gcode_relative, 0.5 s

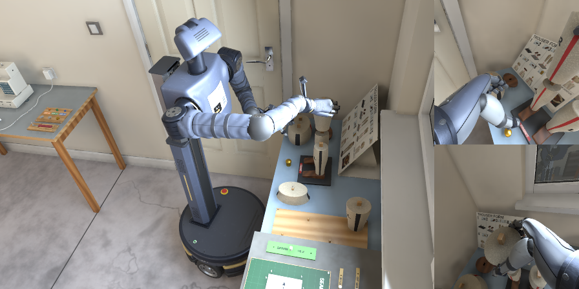R 498 257 373, -17 69 -70, 97 24 0, 90, tips 15 -8 124, 21 97 124, 4 97 126, -13 92 121, -27 88 109. L 339 240 214, 64 0 -77, 0 -100 0, 77, tips 15 -1 125, 21 -92 126, 4 -93 126, -13 -93 122, -28 -94 108. Base. Camera 831 -1106 1477, -42 61 -68, 88 44 -15

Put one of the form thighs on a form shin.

T1 G91 G1 X0.7 Y-3.8 Z-1.8 A0.1 B-0.1 C1.0 S74.3
T1 M100 (thumb) 1.2 -0.9 -0.1
T2 G91 G1 X0.0 Y0.0 Z0.0 A0.0 B0.0 C0.0 S76.6
